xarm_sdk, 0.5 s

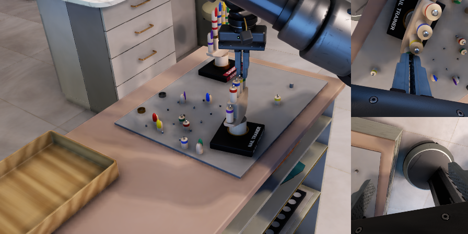R 399 -221 261, 0 0 -100, -68 -73 0, 110. L 415 262 198, 0 0 -100, 72 70 0, 4. Camera -331 851 708, 74 -38 -56, -51 -86 -8
right.set_servo_cartesian([398.9, -220.9, 260.6, -179.9, 0.0, -42.8])
right.set_gripper_position(850)
left.set_servo_cartesian([414.7, 261.7, 198.1, 179.8, 0.0, 134.2])
left.set_gripper_position(33)

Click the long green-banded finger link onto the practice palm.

right.set_servo_cartesian([399.7, -220.6, 260.4, -180.0, 0.0, -42.8])
left.set_servo_cartesian([416.8, 263.7, 181.9, 179.8, -0.1, 134.2])
left.set_gripper_position(2)
